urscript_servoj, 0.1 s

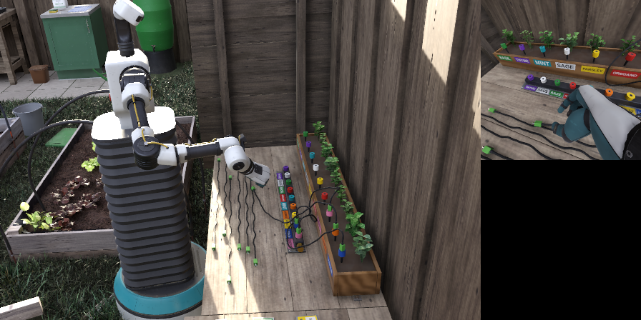R joints -3 63 96 88 -54 23, 437 -420 101, -4 62 -78, 97 -17 -19, 11, tips 15 28 124, 15 65 125, 7 43 74, -10 40 66, -21 39 59. Torso joints 420. Base. Camera 118 -2049 1066, 14 87 -47, 98 -19 -6
servoj([-0.0587, 1.1028, 1.6764, 1.5350, -0.9353, 0.3954])
rq_move(226)
set_thumb([0.015, 0.028, 0.124])
set_index([0.015, 0.065, 0.125])
set_middle([0.007, 0.043, 0.074])
set_ring([-0.010, 0.040, 0.066])
set_little([-0.021, 0.039, 0.059])
set_torso([0.420])
set_base([0.000, 0.000, 0.0000])

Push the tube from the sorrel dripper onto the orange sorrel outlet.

servoj([-0.0816, 1.1077, 1.6364, 1.7043, -0.8700, 0.1414])
set_ring([-0.010, 0.041, 0.066])
